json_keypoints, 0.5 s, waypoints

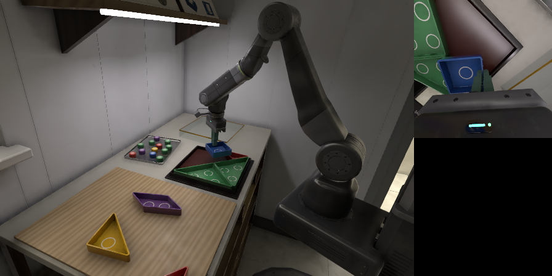R 562 7 80, 0 0 -100, 93 -38 0, 3. Base. Camera -76 727 548, 63 -66 -42, -71 -71 6
{"arm": {"points": [562.4, 6.5, 200.2, 551.3, 10.9, 80.2, 572.6, 2.2, 80.1]}, "base": [0.0, 0.0, 0.000]}

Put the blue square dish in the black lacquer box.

{"arm": {"points": [562.0, 4.3, 190.5, 552.2, 7.9, 70.6, 570.7, 0.3, 70.5]}, "base": [-0.1, -0.1, 0.000]}
